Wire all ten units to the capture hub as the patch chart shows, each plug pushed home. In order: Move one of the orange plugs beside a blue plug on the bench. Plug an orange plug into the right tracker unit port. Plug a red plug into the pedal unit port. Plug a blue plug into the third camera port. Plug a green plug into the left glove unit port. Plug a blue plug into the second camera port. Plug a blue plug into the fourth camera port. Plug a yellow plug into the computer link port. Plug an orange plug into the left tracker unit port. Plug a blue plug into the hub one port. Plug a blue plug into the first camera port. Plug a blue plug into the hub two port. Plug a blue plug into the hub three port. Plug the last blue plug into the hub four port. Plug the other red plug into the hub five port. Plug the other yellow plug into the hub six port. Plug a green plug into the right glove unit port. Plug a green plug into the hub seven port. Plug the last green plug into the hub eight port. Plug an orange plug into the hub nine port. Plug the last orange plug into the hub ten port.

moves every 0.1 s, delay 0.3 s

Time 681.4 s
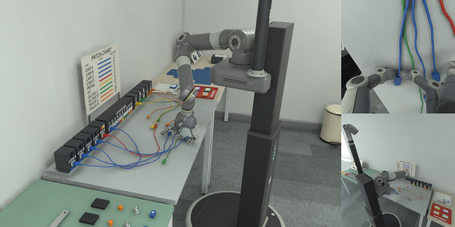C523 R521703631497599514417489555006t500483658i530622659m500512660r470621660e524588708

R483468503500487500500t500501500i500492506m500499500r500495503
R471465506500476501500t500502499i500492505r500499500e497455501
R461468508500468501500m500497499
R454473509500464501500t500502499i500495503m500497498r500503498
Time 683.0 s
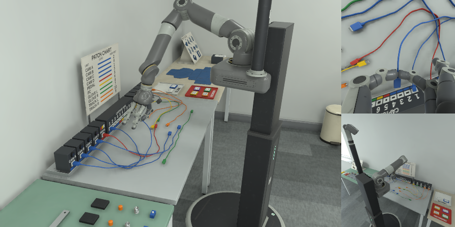C523 R460679641485598491451485414000t500487657i530595676m500509659r470604673e518539696

R463517509500489500500e489534499
R473514508500495501500
R483510506
R490506504i500499500m500494497
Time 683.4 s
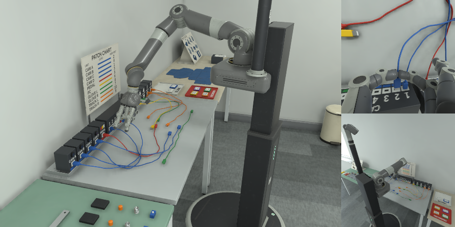C523 R442685645488598486473484405000t500487657i530595676m500509659r470604673e513553696

R494503501m500495498
R497501500t500502500i500503499m500497499r500505497
Rt500502499i500507497r500507495
Ri500509496r500508494
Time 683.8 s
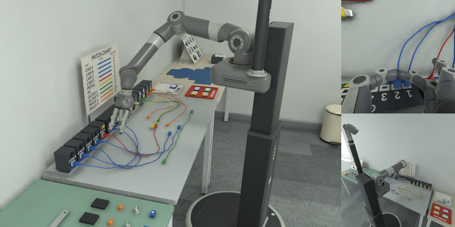C523 R436689647487598486475483405000t500487658i530594676m500509660r470604673e511558695

Ri500507496m500496498r500507495
hold
R500501500i500504498r500507495
R500503501497498500500
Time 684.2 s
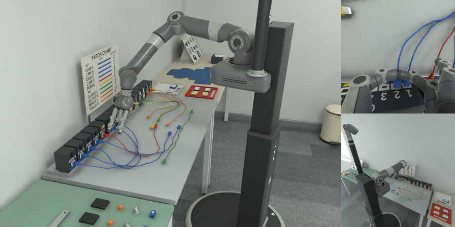C523 R436689647487598486475483405000t500487658i530603672m500509660r470608671e511558695

R500504502494497500500
R499505504493498500500
R499505504492498500500i500499500
R498504502493497500500
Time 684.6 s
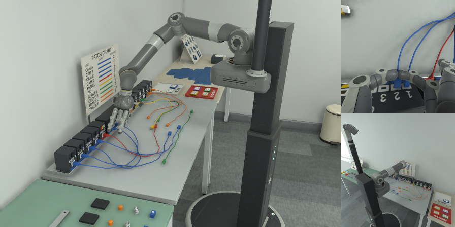C523 R436690647488598482477479405000t500487658i530607670m500509660r470611668e513561697

R497504503495498501500
R497505502495499501500
R497504501
R497503499i500501500
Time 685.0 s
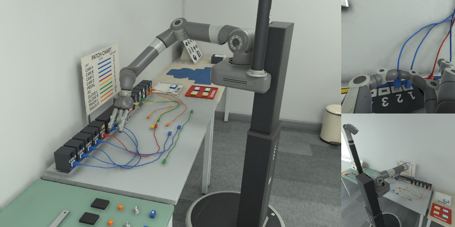C523 R435692648488595472480470407000t500487658i530606671m500509660r470612668e516569702

R497503499500500500500
R498503499
R497501501504500499500
R497499501508500499500
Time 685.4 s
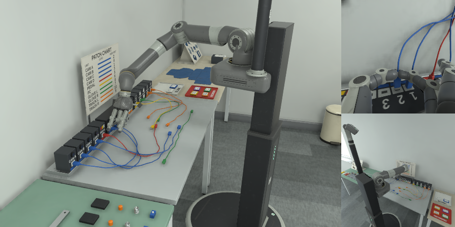C523 R434693648488594469481467408000t500487658i530607670m500509660r470612668e516572702

R496496500508500500500
R497494500507501502500t500503498i500498501m500495497r500501499
R497493501506501504500t500504498i500497502m500494497r500499500
R496494500507501504500i500495503m500493496r500499501
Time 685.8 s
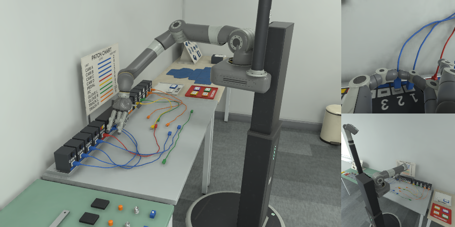C523 R433693648489597477480475405000t500487658i530607670m500509660r470612668e513568698

R494494500508500504500t500505497i500495503m500492495
R493496501504499503500r500502499
R492498503499499502500i500497501r500501499
R491499504497499501500m500492496
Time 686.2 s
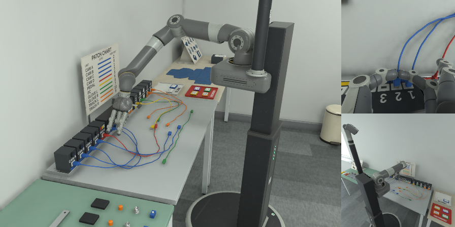C523 R433691647484598487480484403000t500487658i530603673m500509660r470608671e510560693

R490498504498499501500i500497501
R490498503i500496502r500496502
R492498502500500501500
Ri500497501r500495503
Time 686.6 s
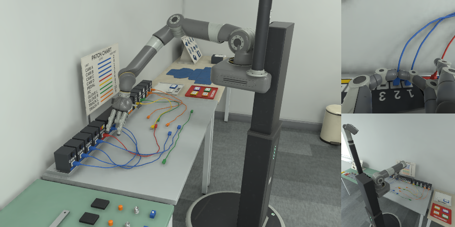C523 R431691648483597484482481404000t500486658i530599674m500509660r470608670e511562695

Rr500495503
hold
hold
R497499502t500505497i500501499m500493496r500500499
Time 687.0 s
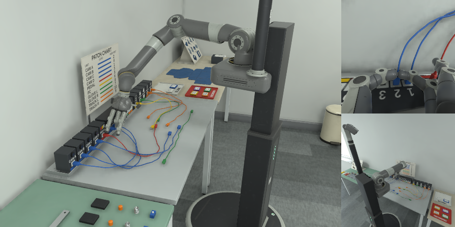C523 R431691648483597484481481404000t500486658i530595676m500509660r470603673e511562695

R501499501t500501498i500512494m500498498r500509494
R502499501t500496499i500521489m500506499r500515490
Rt500493499i500523486m500509500r500519487
R501500500t500492500i500516489m500510500r500517487
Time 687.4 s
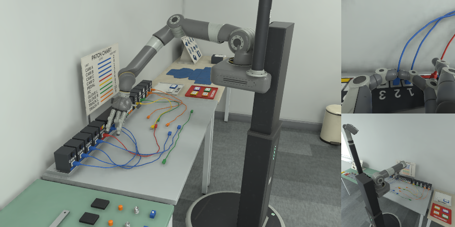C523 R431691648482597484482481404000t500486659i530598675m500509660r470602673e511561695

R501498499t500495500i500506495m500506501
R506488500500502500500t500498500i500505496e505491505
R513477502500506500500i500505496e509475506
R527479505500513499500e506456495
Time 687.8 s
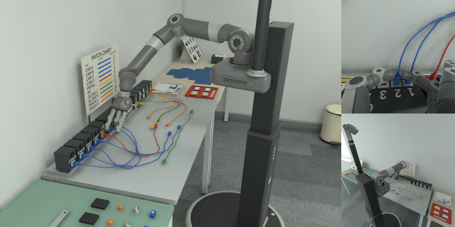C523 R432691648482597484482481404016t500479658i530620661m500518660r470623658e511561695

R538486507501520499500e502442480
R540491508501522499500e498444468
R537493508501521498500e496450460
R535494508501520498500e494457452
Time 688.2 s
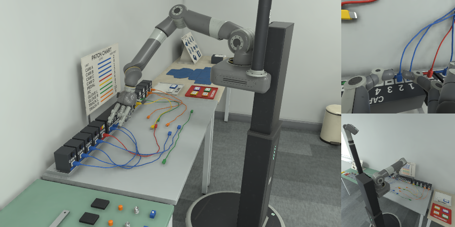C523 R443683650480597489463482409017t500479657i530624657m500519660r470625657e514543693

R533495507501519498500e493464447
R528497506501516498500
R524499505501513499500
R522501505501512499500
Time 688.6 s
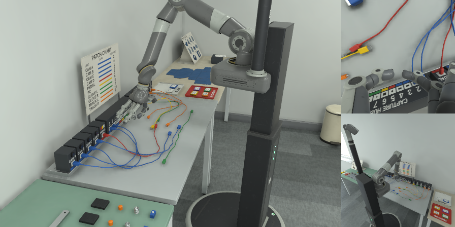C523 R458680654479598496437483425017t500479658i530625657m500519660r470625657e511523671

R521500504501512499500e495493457
R524500505501513498500e498496469
R535502510500519498500e498498460
R544503510500524498500e498501459
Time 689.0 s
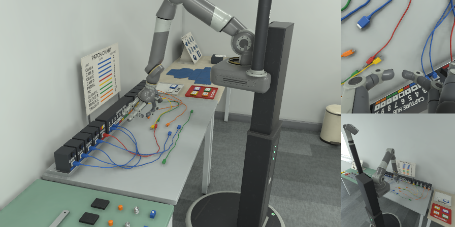C523 R468680656479598500423484438017t500479658i530625657m500519660r470625657e509517649

R550505510501528498500e497504467
R553508512501530498500e495508477
R552509513500529498500
R546509510500526498500
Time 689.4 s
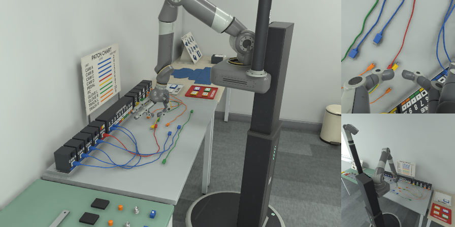C523 R486681660483598506406486469017t500479658i530625657m500519660r470625657e508517634

R538508508500521499500
R530507506500516499500
R520505505500511499500
R512503503500506499500
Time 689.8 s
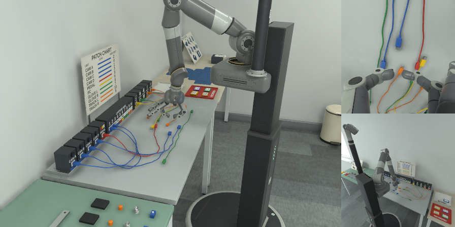C523 R507685666489599512401488509017t500479658i530625657m500519660r470625657e505522631

R507502501500503499500
R504501500500502500500
R501500500500501500500
hold
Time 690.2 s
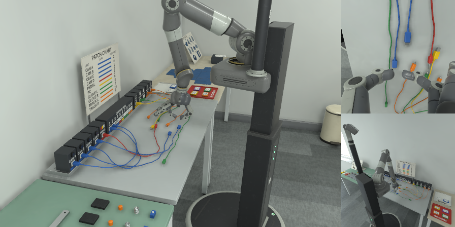C523 R514686667491599513403489521017t500479658i530625657m500519660r470625657e504524632

hold
R499509498t500502500m500498500
R499519495i500499501m500498499r500499501
R499525494t500503499i500496504m500495498r500496504
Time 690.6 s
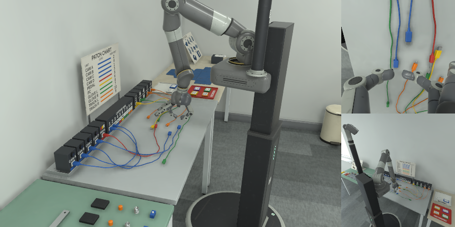C523 R514687667491599513403489522017t500479658i530625657m500519660r470625657e504524632

R498527495t500501500i500499500m500499500r500500501
R499521498t500502499i500499501m500497499r500498502
R500513500t500500501i500504496m500501501r500501498
R500507500i500505496r500502498
